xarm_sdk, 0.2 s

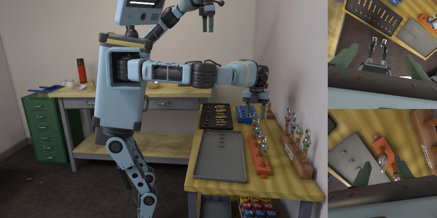R 590 -298 139, 0 0 -100, 79 -61 0, 55. L 453 26 537, 1 0 -100, 0 -100 0, 110. Base. Camera 71 -1334 558, 8 95 -31, 99 -10 -6
right.set_servo_cartesian([590.3, -297.7, 138.8, -179.9, -0.2, 52.1])
right.set_gripper_position(427)
left.set_servo_cartesian([453.1, 26.4, 536.5, -179.9, -0.5, 0.0])
left.set_gripper_position(850)
base.move(0.0, 0.0, 0.0)

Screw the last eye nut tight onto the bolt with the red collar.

right.set_servo_cartesian([590.2, -298.0, 137.8, -179.9, -0.2, 80.1])
left.set_servo_cartesian([453.3, 26.3, 536.3, -179.9, -0.5, 0.0])
base.move(-0.1, 0.1, 0.0)
